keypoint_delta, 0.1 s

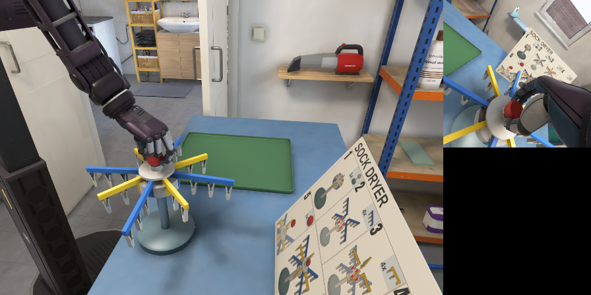R -141 334 518, 0 100 0, 96 0 -27, 28, tips 13 18 104, 20 58 105, 5 58 105, -8 34 55, -18 32 49. Base. Camera 556, -1 52 86, 100 1 0

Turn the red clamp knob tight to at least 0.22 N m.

R500500500515500496486500504t501512497i500495499m500494498r500500497l501500498 B500500500
